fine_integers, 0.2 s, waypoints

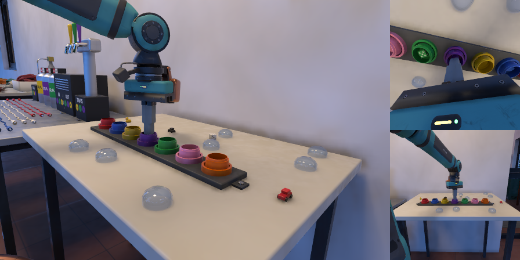R 441 -284 49, -1 0 -100, -20 98 0, 0. Camera 0 -680 191, 84 50 -23, 52 -86 4
44111,-28389,4881,3133,-31204,-16,0

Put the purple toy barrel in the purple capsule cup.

44206,-28449,5160,3135,-31211,-8,39
